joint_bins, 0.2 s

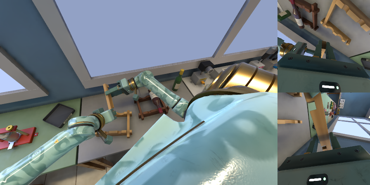R joints 4 24 1 102 107 -73 28, 463 -195 216, 49 81 -32, -8 41 91, 39. L joints 57 12 -89 104 49 -64 90, 373 -138 187, 28 -61 -74, 49 75 -44, 14. Torso joints 399. Base. Head -45 52. Camera 99 -53 688, 44 -43 -79, -71 -71 0

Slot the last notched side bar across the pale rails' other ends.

128 128 128 128 128 128 128 130 128 128 128 128 128 128 128 0 128 128 128 128 128 128
